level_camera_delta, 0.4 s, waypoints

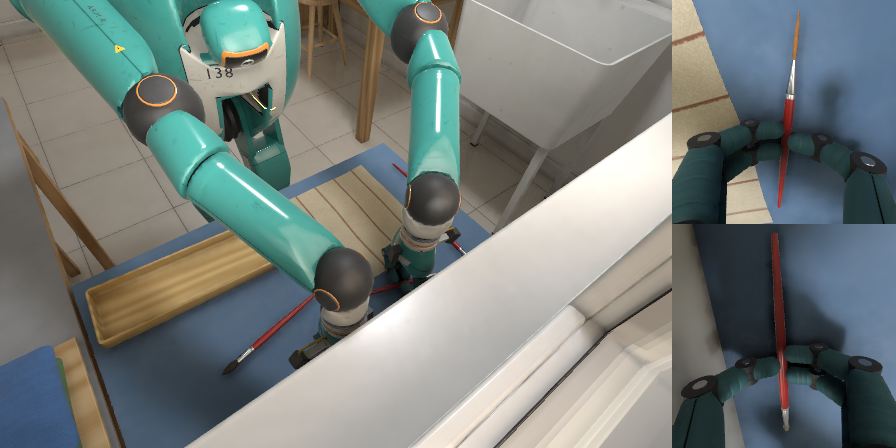R 47 614 196, 9 99 -12, -59 15 79, 3, tips 0 -12 129, 12 8 130, -12 8 130. L 151 615 352, 1 100 1, 35 1 -94, 3, tips 0 12 129, 12 -8 130, -12 -8 130. Base. Camera 615, 4 78 62, 100 -5 0

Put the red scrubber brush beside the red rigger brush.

R488470515501501501497t500503498i500499499m500498499 L491469513499494501497t500497499i500502499m500503499 B500500500
